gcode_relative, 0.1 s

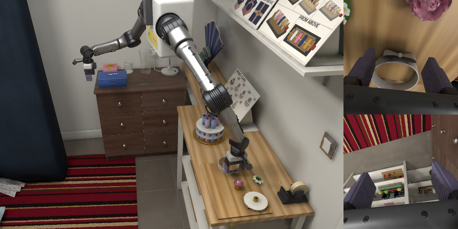R 432 -446 241, 0 0 -100, -24 -97 0, 94. L -205 514 67, -1 0 -100, 100 -8 -1, 78. Base. Camera 435 1455 1098, -25 -80 -54, -95 30 0

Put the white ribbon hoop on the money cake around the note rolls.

T2 G91 G1 X0.6 Y-0.7 Z-15.0 A-0.4 B-0.3 C-0.5 S78.2
